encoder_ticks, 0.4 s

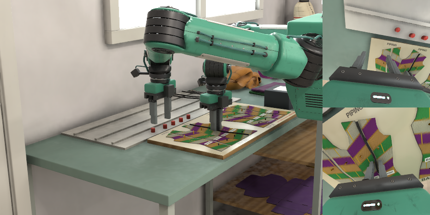R joints 90 6 -100 109 -93 81 -57, 407 90 28, 0 0 -100, -33 -94 0, 14. L joints 116 50 -123 115 99 -72 53, 525 259 88, 1 0 -100, -9 -100 0, 62. Torso joints 502. Base. Camera -311 1580 532, 52 -82 -25, -85 -53 -2
3072,2113,913,3288,986,2968,1401,14,3366,2620,648,3353,3178,1229,2650,62,502,0,0,2048

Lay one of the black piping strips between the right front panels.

3084,2126,925,3294,1002,2978,1385,14,3366,2620,648,3353,3178,1229,2651,62,502,0,0,2048
